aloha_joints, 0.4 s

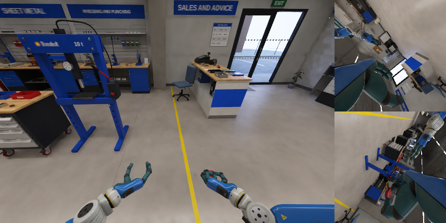R joints 39 84 -93 136 -59 -47 45, 451 -217 949, 93 -16 -34, 18 98 0, 11, tips 17 27 107, 18 64 108, 6 44 67. L joints -13 50 -31 135 -30 -11 -24, 451 132 990, 100 0 -9, 0 100 0, 59, tips 15 -10 125, 21 -84 126, 4 -84 125. Torso joints 676. Base. Head 0 32. Camera 142 -1 1488, 85 0 -53, 0 -100 0
[-0.232, 0.880, -0.544, 2.350, -0.528, -0.197, -0.424, 0.62, 0.015, -0.010, 0.125, 0.021, -0.084, 0.126, 0.004, -0.084, 0.125, 0.682, 1.469, -1.630, 2.376, -1.031, -0.816, 0.788, 0.12, 0.017, 0.027, 0.107, 0.018, 0.064, 0.108, 0.006, 0.044, 0.067, 0.676, 0.000, 0.000, 0.000, 0.001, 0.560]

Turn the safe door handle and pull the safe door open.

[-0.234, 0.880, -0.543, 2.351, -0.529, -0.195, -0.424, 0.62, 0.015, -0.009, 0.125, 0.021, -0.084, 0.126, 0.004, -0.084, 0.125, 0.682, 1.469, -1.630, 2.378, -1.031, -0.817, 0.787, 0.09, 0.016, 0.029, 0.106, 0.019, 0.060, 0.107, 0.006, 0.044, 0.067, 0.676, 0.062, 0.001, 0.004, 0.000, 0.560]
